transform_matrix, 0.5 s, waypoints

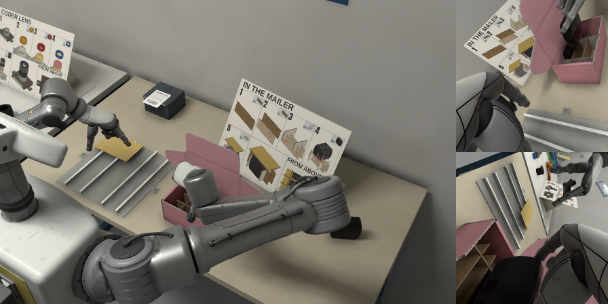R 547 -43 171, 64 -1 -77, 8 100 5, 54, tips 11 3 134, 17 98 136, 7 49 67, -11 47 60. L 520 272 188, 0 -1 -100, -71 70 -1, 71, tips 9 9 133, 17 -110 135, 7 -47 80, -11 -43 71. Base. Camera -267 -675 1257, 61 40 -68, 53 -85 -1
right matrix: -0.764 0.076 0.641 0.547 0.093 0.996 -0.007 -0.043 -0.639 0.054 -0.768 0.171; gripper: 0.054; thumb: 0.011 0.003 0.134; index: 0.017 0.098 0.136; middle: 0.007 0.049 0.067; ring: -0.011 0.047 0.060
left matrix: -0.705 -0.709 0.004 0.520 -0.709 0.705 -0.008 0.272 0.003 -0.009 -1.000 0.188; gripper: 0.071; thumb: 0.009 0.009 0.133; index: 0.017 -0.110 0.135; middle: 0.007 -0.047 0.080; ring: -0.011 -0.043 0.071
base: 0.000 0.000 0.000

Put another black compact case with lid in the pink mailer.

right matrix: -0.759 0.075 0.647 0.549 0.087 0.996 -0.014 -0.046 -0.645 0.046 -0.763 0.128; gripper: 0.038; thumb: 0.012 0.025 0.133; index: 0.017 0.076 0.136; middle: 0.007 0.049 0.068; ring: -0.011 0.046 0.060
left matrix: -0.705 -0.709 0.004 0.520 -0.709 0.705 -0.007 0.271 0.002 -0.008 -1.000 0.188; gripper: 0.070; thumb: 0.009 0.008 0.133; middle: 0.007 -0.047 0.079; ring: -0.011 -0.043 0.070
